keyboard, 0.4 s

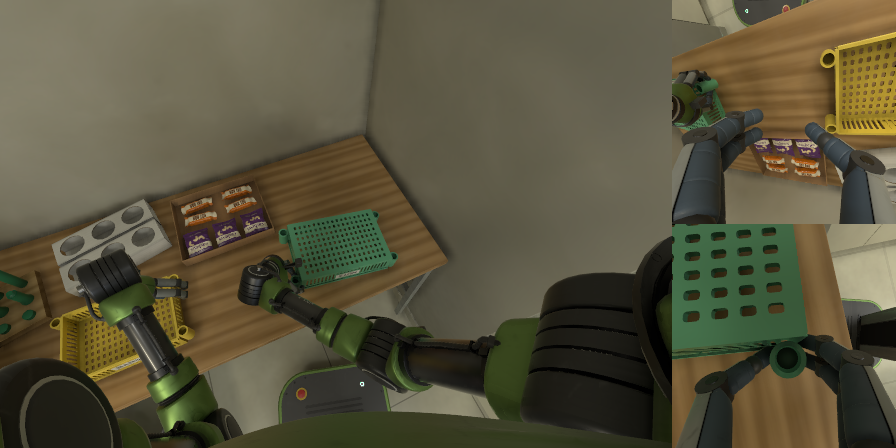R -122 900 322, 39 92 7, 28 -5 -96, 23, tips 0 -17 143, 12 23 147, -12 22 146. L -406 735 233, 25 95 21, -96 27 -8, 46, tips 0 32 146, 12 -31 146, -12 -31 146. Base. Camera 973, 0 86 51, 100 0 0

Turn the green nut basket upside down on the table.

R> f34 i2 l6 x15 thumb 0 -8 7 index 0 8 5 middle 0 6 4 L> x1
